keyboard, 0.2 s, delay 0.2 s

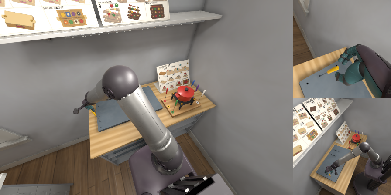R -411 610 411, -5 100 3, -84 -6 54, 30, tips 15 24 124, 24 69 125, 6 70 125, -10 40 66, -22 39 59. Base. Camera 831, 0 76 65, 100 0 0

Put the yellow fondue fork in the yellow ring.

> a1 f4 x12 thumb 0 2 0 index 0 -3 0 middle 0 -2 0
